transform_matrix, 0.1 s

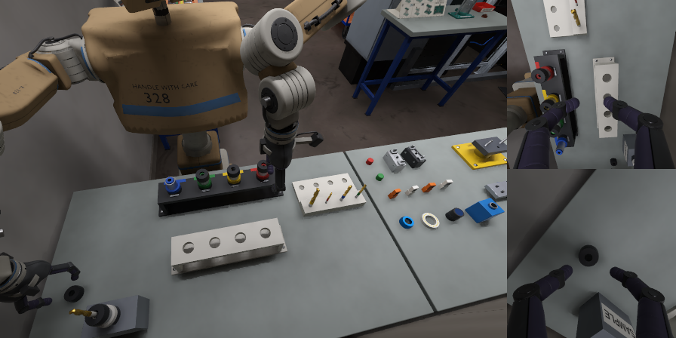R 515 -362 77, -1 1 -100, -67 74 1, 52, tips 0 -35 146, 0 34 147. L 418 208 291, 0 0 -100, 100 -3 0, 33, tips 0 25 146, 0 -25 147. Base. Camera 702 96 738, -58 13 -81, 19 98 2
right matrix: -0.738 -0.675 -0.006 0.515 -0.675 0.738 0.011 -0.362 -0.003 0.012 -1.000 0.077; gripper: 0.052; thumb: 0.000 -0.035 0.146; index: 0.000 0.034 0.147
left matrix: 0.027 1.000 0.004 0.418 1.000 -0.027 0.001 0.208 0.002 0.004 -1.000 0.291; gripper: 0.033; thumb: 0.000 0.025 0.146; index: 0.000 -0.025 0.147
base: 0.000 0.000 0.000

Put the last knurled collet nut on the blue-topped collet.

right matrix: -0.707 -0.707 0.002 0.517 -0.707 0.707 0.005 -0.366 -0.005 0.002 -1.000 0.061; gripper: 0.053
left matrix: 0.027 1.000 0.002 0.418 1.000 -0.027 0.001 0.208 0.001 0.002 -1.000 0.291; gripper: 0.034; thumb: 0.000 0.026 0.146; index: 0.000 -0.026 0.147
